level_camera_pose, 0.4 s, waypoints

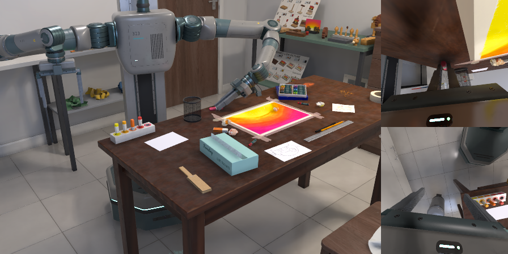R -516 518 1425, 0 100 0, 96 0 29, 128. L 120 669 1730, -79 57 -24, 29 0 -96, 16. Base. Camera 686, -1 41 91, 100 2 0
R371629606500600500596500529128 L530667682421557476529500404016 B500500500

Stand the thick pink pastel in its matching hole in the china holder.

R371630606500600500596500529128 L529661682424562482523500403009 B499500500
